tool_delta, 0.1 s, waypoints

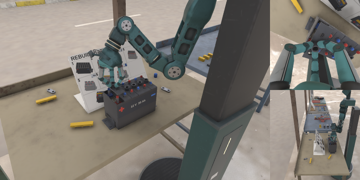R -94 442 682, 1 100 0, 80 -1 59, 15, tips 0 -14 150, 14 8 151, -15 9 152. Base. Camera 664, 0 57 82, 100 -1 0

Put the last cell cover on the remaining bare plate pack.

R502499510500500502517t499527483i459481464m542478459 B500500500
